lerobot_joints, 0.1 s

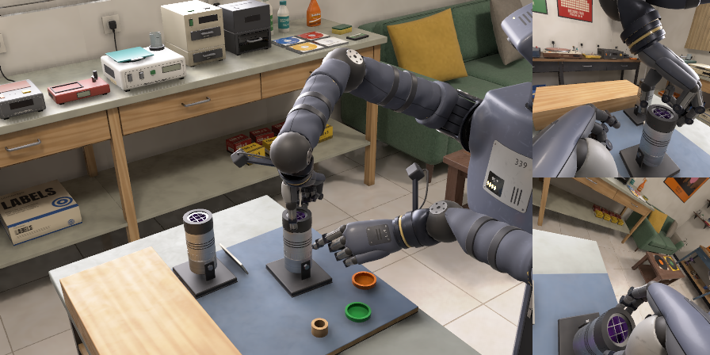R joints 119 9 -124 68 123 -115 172, 534 -146 167, -1 0 -100, -60 -80 1, 53, tips 15 11 124, 23 79 125, 6 79 126, -10 43 56, -22 42 51. L joints 98 39 -102 127 28 -45 129, 492 -41 146, 10 -72 -68, -98 5 -19, 58, tips 15 3 124, 15 -97 126, 6 -44 74, -10 -41 66, -21 -39 60. Torso joints 626. Camera 987 809 814, -33 -82 -47, -92 40 -5
{"right_j1.pos": 118.7, "right_j2.pos": 9.2, "right_j3.pos": -123.6, "right_j4.pos": 68.0, "right_j5.pos": 123.3, "right_j6.pos": -115.0, "right_j7.pos": 172.3, "right_grip.pos": 56, "right_thumb_x.pos": 14.6, "right_thumb_y.pos": 11.0, "right_thumb_z.pos": 124.3, "right_index_x.pos": 23.4, "right_index_y.pos": 79.3, "right_index_z.pos": 125.3, "right_middle_x.pos": 5.9, "right_middle_y.pos": 79.5, "right_middle_z.pos": 125.7, "right_ring_x.pos": -9.8, "right_ring_y.pos": 43.0, "right_ring_z.pos": 56.2, "right_little_x.pos": -21.5, "right_little_y.pos": 41.6, "right_little_z.pos": 51.4, "left_j1.pos": 98.1, "left_j2.pos": 39.3, "left_j3.pos": -102.3, "left_j4.pos": 126.8, "left_j5.pos": 27.6, "left_j6.pos": -45.3, "left_j7.pos": 128.6, "left_grip.pos": 61, "left_thumb_x.pos": 15.1, "left_thumb_y.pos": 3.2, "left_thumb_z.pos": 124.5, "left_index_x.pos": 15.1, "left_index_y.pos": -96.8, "left_index_z.pos": 125.5, "left_middle_x.pos": 6.1, "left_middle_y.pos": -43.7, "left_middle_z.pos": 74.2, "left_ring_x.pos": -9.9, "left_ring_y.pos": -40.6, "left_ring_z.pos": 66.3, "left_little_x.pos": -21.4, "left_little_y.pos": -38.7, "left_little_z.pos": 59.7, "t1.pos": 626.1}

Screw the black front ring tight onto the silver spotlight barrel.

{"right_j1.pos": 118.8, "right_j2.pos": 9.3, "right_j3.pos": -123.5, "right_j4.pos": 67.8, "right_j5.pos": 123.5, "right_j6.pos": -115.2, "right_j7.pos": 172.1, "right_grip.pos": 42, "right_thumb_x.pos": 13.7, "right_thumb_y.pos": 11.4, "right_thumb_z.pos": 124.3, "right_index_x.pos": 23.3, "right_index_y.pos": 79.5, "right_index_z.pos": 125.3, "right_middle_x.pos": 5.8, "right_middle_y.pos": 79.5, "right_middle_z.pos": 125.7, "right_ring_x.pos": -10.0, "right_ring_y.pos": 42.6, "right_ring_z.pos": 55.7, "right_little_x.pos": -21.1, "right_little_y.pos": 41.6, "right_little_z.pos": 51.4, "left_j1.pos": 98.1, "left_j2.pos": 39.3, "left_j3.pos": -102.3, "left_j4.pos": 126.8, "left_j5.pos": 27.6, "left_j6.pos": -45.3, "left_j7.pos": 128.6, "left_grip.pos": 61, "left_thumb_x.pos": 15.2, "left_thumb_y.pos": 3.7, "left_thumb_z.pos": 124.4, "left_index_x.pos": 15.2, "left_index_y.pos": -96.9, "left_index_z.pos": 125.5, "left_middle_x.pos": 6.1, "left_middle_y.pos": -43.7, "left_middle_z.pos": 74.1, "left_ring_x.pos": -9.9, "left_ring_y.pos": -40.6, "left_ring_z.pos": 66.3, "left_little_x.pos": -21.2, "left_little_y.pos": -38.7, "left_little_z.pos": 59.7, "t1.pos": 626.3}
